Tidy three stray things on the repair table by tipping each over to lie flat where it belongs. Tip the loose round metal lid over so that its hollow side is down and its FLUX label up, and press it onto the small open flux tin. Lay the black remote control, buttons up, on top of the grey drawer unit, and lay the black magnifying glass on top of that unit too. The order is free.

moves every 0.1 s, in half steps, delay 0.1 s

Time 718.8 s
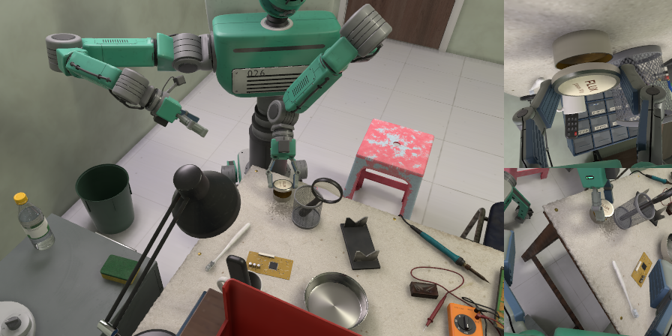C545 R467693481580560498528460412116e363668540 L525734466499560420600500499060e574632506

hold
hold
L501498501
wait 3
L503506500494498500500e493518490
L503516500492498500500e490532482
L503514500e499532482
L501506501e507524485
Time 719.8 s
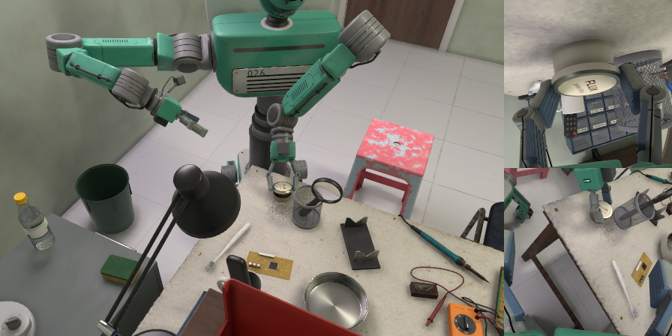C545 R467693481580560498528460412116e363668540 L525737466500558418600500500060e574635504

L501500499e507514490
L501498496501500499500e504506496
L501500496506500500500
L501500499510500502500
L501500499511500500500
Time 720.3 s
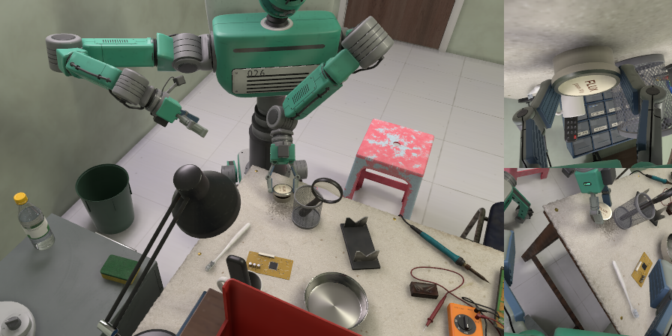C545 R467693481580560498528461412116e363668540 L525738464500560420600500500060e576638502

L501498499513500499500
L501498499511500500500
L501500499511500500500
L501500499511500500500
L501498499511500500500
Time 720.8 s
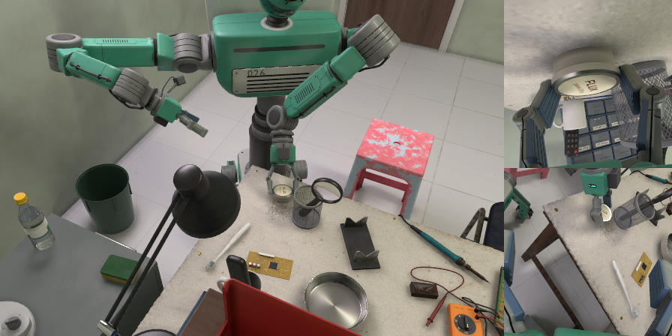C545 R467693481580560498528460412116e363668540 L525739464500568427600499500060e580637502

L503500500510500502500
L501500501510500502500
L500500500513500499500
L501500499513500499500
L503498500508500500500
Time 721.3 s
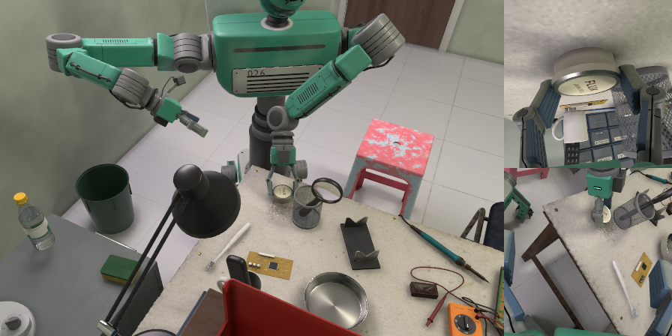C545 R467693481580560498528460412116e363668540 L525739463501576435600499500060e583636502

hold
hold
hold
hold
L501498501500500500512
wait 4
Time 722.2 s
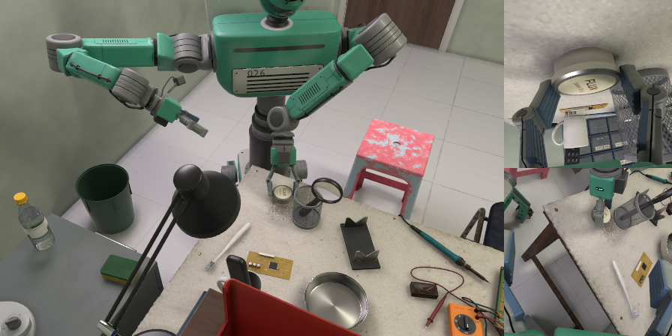C545 R467693481580560498528460412116e363668540 L525739463501578437600499500069e584636502

hold
L500496503
L500486503
L501474501
L503470503
L503472503
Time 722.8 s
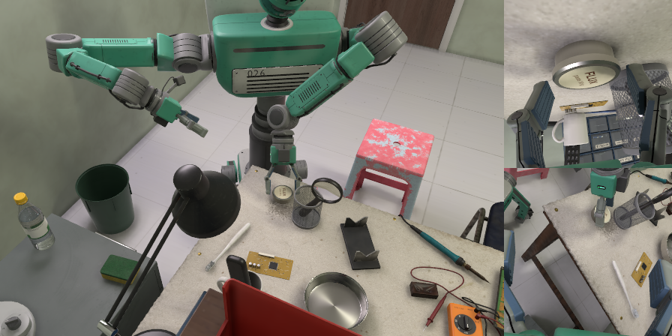C545 R467693481580560498528460412116e363668540 L525737463501578437600499500072e584634503

L503480500
L503488497500500500460
L503494497500500500460
L503498500499500501460
L503504503
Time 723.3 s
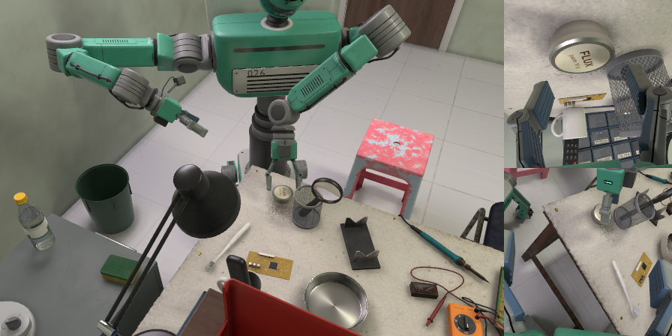C545 R467693481580560498528461412116e363668540 L525733462501578437600499500072e586632504

L503506503500500500500
L500508503500500500460
L500510503500500500467
L501512501
L501514501
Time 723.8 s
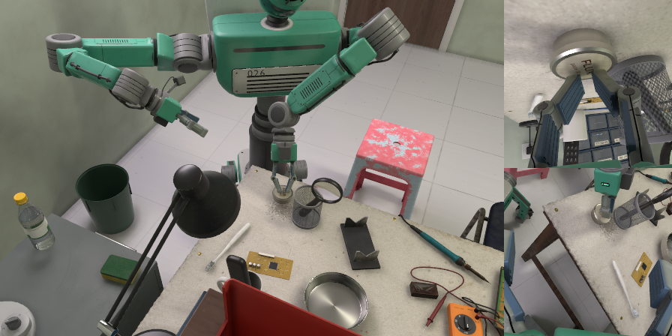C545 R467693481580560498528461412116e363668540 L525735463500578437600500500002e585633503

L501516501
L501522501
L501526501
L501530501
hold
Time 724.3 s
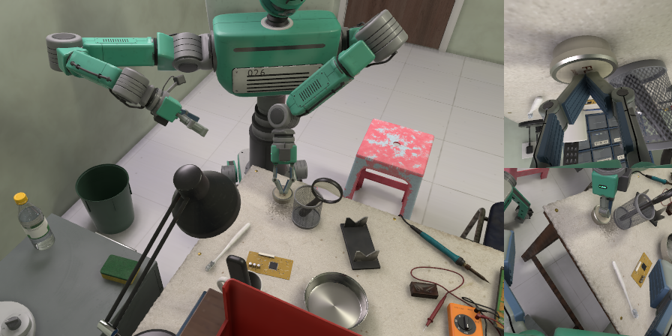C545 R467693482580560498528460413116e363668540 L525737463500577436600500500000e584634503

hold
R503498492501506501460 L501506501
R507498482504512501500 L501486501506500500530
R513498470506522503500 L504474504503500500500
R517496461507534504500 L508466509
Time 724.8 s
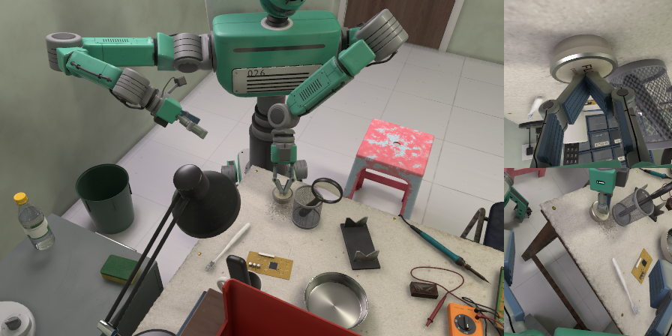C545 R467693479580560496524462411116e363667539 L525736463501578437600499500000e584634503

R523496446510546504500 L524464516499502499500
R529496432511554503500 L544460516500504497500
R532496427513560502500e543412466 L572464513501504496500e562470520
R530496428514562500500e558394468 L590472509501504493500e575474522
R526496444511552500500e562398475 L582482506
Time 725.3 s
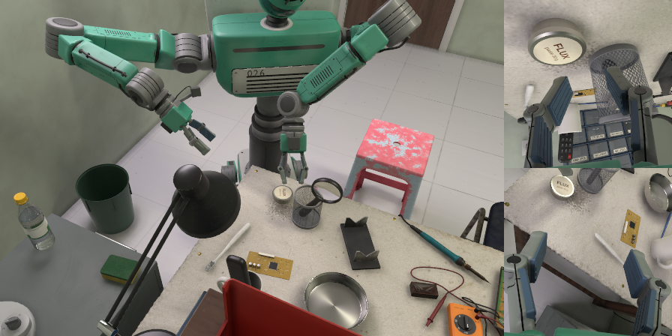C545 R473693463570564470485472405076e370650532 L534727465501578437600497498036e594625508

R519496459507538499500e561410485 L564490502501502496500
R516498468506530497500e586388497 L554492498
R512498469506530497500e619368504 L554492498501500496500
R514496463504534499500e644370504 L561492496503498497500
R517498458506540497500 L572492491
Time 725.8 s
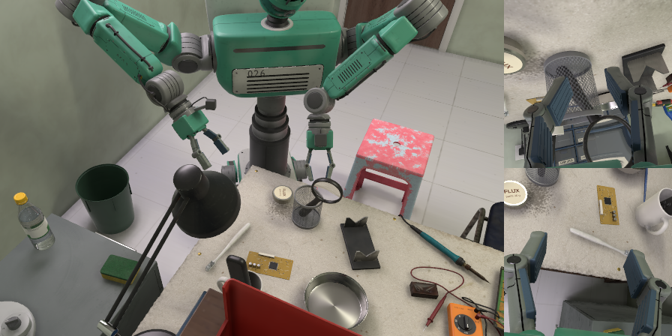C545 R478694451557567453452481415076e393620530 L552724465503579438600493496036e609622513

R522500454506544497500 L582494487501496499500
R526498446506552494500 L594494481500494500500
R529498438506560492500 L606494477499492499500
R523500452504548493500 L585496484499492499500
R511500480501522496500e551502489 L540498495e530510510
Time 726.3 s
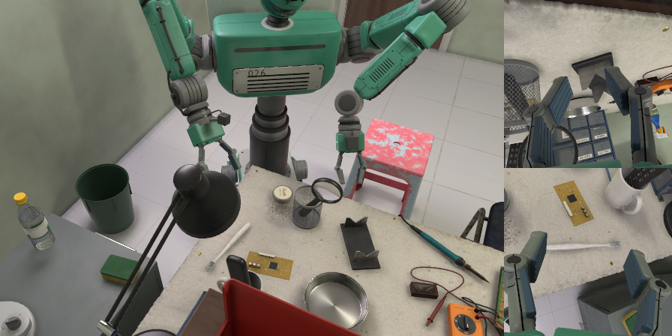C545 R484694437536568436418489443076e438599528 L575723460506579439600493500036e627621521

Re496506490 L504496501e510508499
R494498503e485506490 Le500504497
Re486504489 L494496500500500500500
Re485506490
Re485506490
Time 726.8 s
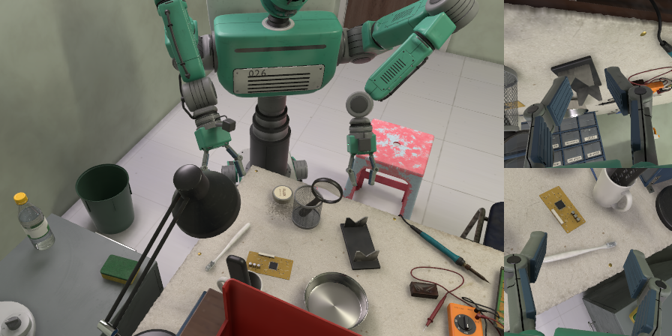C545 R485694434530568433413491452076e442599526 L580723459507579439600493502036e631622522

Re485506490
Re482506490
Re479508490
Re477510488
Re473512487
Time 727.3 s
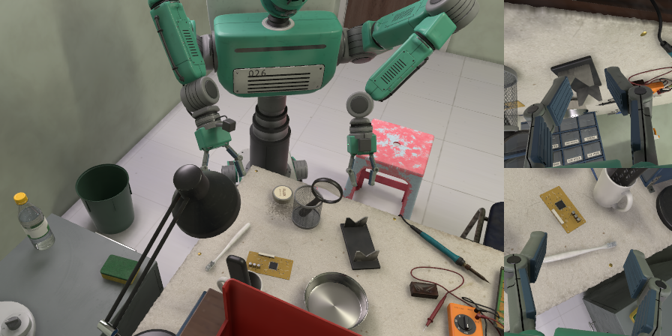C545 R485694434530568433413491452076e437600525 L581723459507579439600493502036e631623522

Re468514484
Re461518483
R507498487500514497500e480520472 L525496497497496500540
R520500458503540492500e536518456 L574498487496492501540
R533502434502558487500e582516447 L612500480494490503540
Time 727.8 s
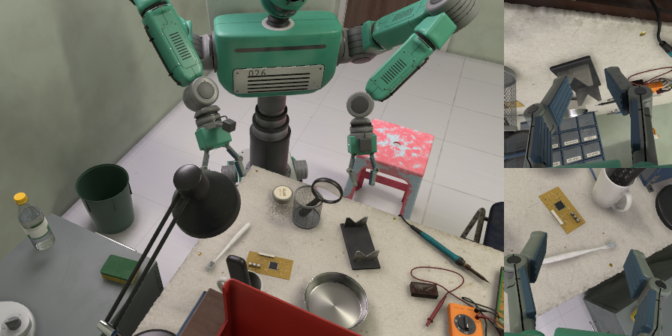C545 R486694433528568432411492455076e429604521 L582723459508579439600493503036e632623523

R540502427500564486500e602520444 L626504480493488504540
R540502424496564484500e605530444 L625504481491488503540
R537502424490564484500 L620504483491488503535
R533506423487558484500 L612504485491488503500
R529506427486552486500 L601502488490488501500
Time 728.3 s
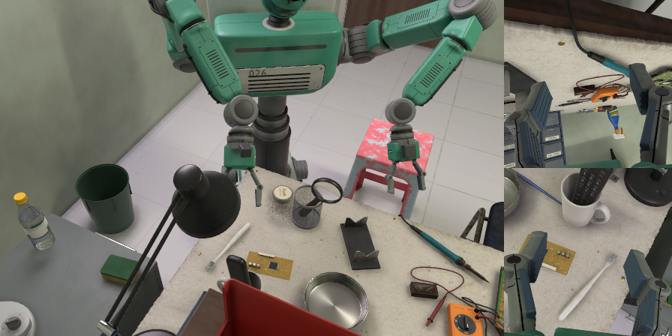C545 R495696413496565424401505510076e454610508 L614725453512575435599496513076e653630535

R520508435486542489500 L584500491492490500500e542528534
R512510444487530493500e544560454 L568498492494492500500e534526526
R503512455490518496500 L548498495496494501500
R496512470494510497500 L531498497497496500500
R493504484 L517496500
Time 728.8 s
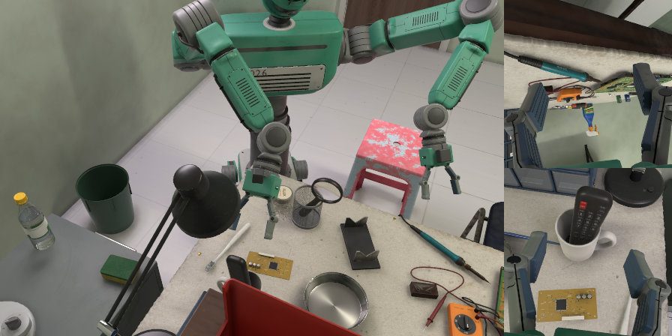C545 R501700396475559424411516542076e468624496 L636726450515571431598500522082e664637545

L506494500499498499500
hold
hold
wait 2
L497496503
R497494503 L494496503
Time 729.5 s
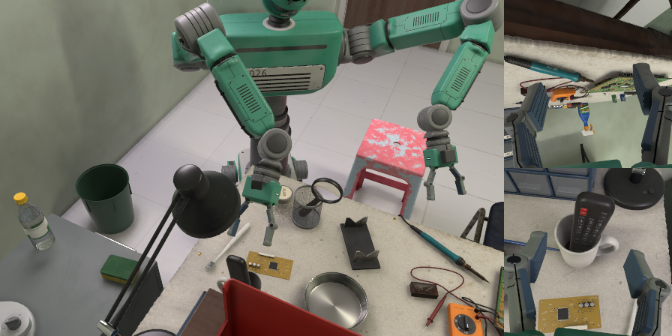C545 R500700394474559423411517543076e469626494 L638726450517571431597499523082e665637546

hold
hold
R497498503
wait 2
R496502496
R494508489
